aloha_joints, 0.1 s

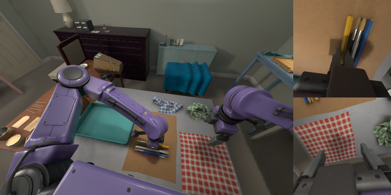R joints 131 66 65 133 -35 -107 8, 360 -211 172, 0 0 -100, 100 0 0, 94. L joints 107 22 67 130 -64 -80 38, 293 24 29, -1 0 -100, -100 -4 1, 12. Torso joints 637. Base. Camera 126 18 591, 64 15 -75, 23 -97 0
[1.870, 0.389, 1.172, 2.262, -1.120, -1.399, 0.668, 0.13, 2.284, 1.145, 1.137, 2.325, -0.615, -1.875, 0.139, 1.00, 0.637, 0.000, 0.000, 0.000]

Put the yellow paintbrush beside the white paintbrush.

[1.857, 0.382, 1.158, 2.258, -1.147, -1.387, 0.671, 0.10, 2.284, 1.145, 1.137, 2.325, -0.615, -1.875, 0.139, 1.00, 0.637, 0.000, 0.000, 0.000]
